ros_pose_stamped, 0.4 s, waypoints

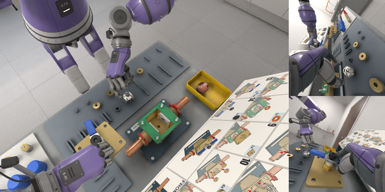R 519 -184 143, -7 46 -89, 25 87 43, 0, tips 16 45 121, 24 52 124, 5 41 119, -11 43 56. L 372 -7 86, 50 3 -87, -32 94 -15, 41, tips 15 -8 124, 15 -85 126, 6 -43 74, -10 -40 66. Base. Camera 655 -160 605, -37 30 -88, 66 75 -2
right_pose: {position: {x: 0.5185, y: -0.1843, z: 0.1428}, orientation: {x: -0.112, y: -0.965, z: -0.230, w: 0.062}}
right_gripper: {position: 0.0000}
right_thumb: {thumb_x: 0.0161, thumb_y: 0.0452, thumb_z: 0.1208}
right_index: {index_x: 0.0244, index_y: 0.0516, index_z: 0.1239}
right_middle: {middle_x: 0.0052, middle_y: 0.0414, middle_z: 0.1185}
right_ring: {ring_x: -0.0109, ring_y: 0.0432, ring_z: 0.0560}
left_pose: {position: {x: 0.3718, y: -0.0073, z: 0.0863}, orientation: {x: -0.174, y: 0.951, z: -0.030, w: 0.256}}
left_gripper: {position: 0.0412}
left_thumb: {thumb_x: 0.0148, thumb_y: -0.0080, thumb_z: 0.1243}
left_index: {index_x: 0.0148, index_y: -0.0852, index_z: 0.1257}
left_middle: {middle_x: 0.0062, middle_y: -0.0434, middle_z: 0.0739}
left_ring: {ring_x: -0.0103, ring_y: -0.0403, ring_z: 0.0658}
base: {forward: 0.0000, left: 0.0000, turn_left: 0.000}

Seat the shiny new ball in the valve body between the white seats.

right_pose: {position: {x: 0.5181, y: -0.1845, z: 0.1458}, orientation: {x: -0.113, y: -0.964, z: -0.229, w: 0.066}}
right_thumb: {thumb_x: 0.0171, thumb_y: 0.0712, thumb_z: 0.1069}
right_index: {index_x: 0.0176, index_y: 0.0302, index_z: 0.1123}
right_middle: {middle_x: 0.0044, middle_y: 0.0335, middle_z: 0.1126}
right_ring: {ring_x: -0.0108, ring_y: 0.0437, ring_z: 0.0565}
left_pose: {position: {x: 0.3848, y: -0.0098, z: 0.0851}, orientation: {x: -0.372, y: 0.914, z: -0.012, w: 0.162}}
left_gripper: {position: 0.0410}
left_thumb: {thumb_x: 0.0148, thumb_y: -0.0083, thumb_z: 0.1243}
left_index: {index_x: 0.0147, index_y: -0.0854, index_z: 0.1257}
left_middle: {middle_x: 0.0062, middle_y: -0.0434, middle_z: 0.0740}
left_ring: {ring_x: -0.0103, ring_y: -0.0403, ring_z: 0.0659}
base: {forward: 0.0001, left: 0.0000, turn_left: 0.000}
